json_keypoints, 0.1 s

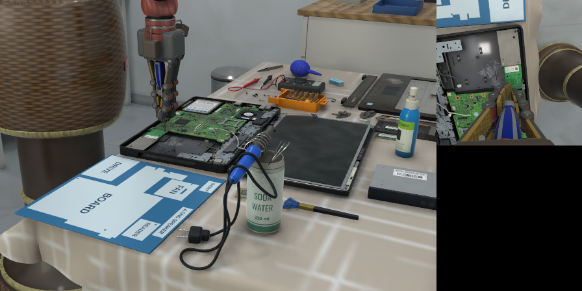R 323 -305 63, 0 0 -100, -88 48 0, 11. Base. Camera 416 -1443 457, 2 92 -39, 100 -2 1
{"arm": {"points": [322.4, -304.7, 183.5, 336.4, -312.2, 63.6, 309.5, -297.6, 63.4]}, "base": [0.0, 0.0, 0.000]}

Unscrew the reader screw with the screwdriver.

{"arm": {"points": [321.6, -304.2, 180.9, 331.1, -309.0, 60.9, 312.5, -298.4, 60.9]}, "base": [0.0, -0.1, 0.000]}
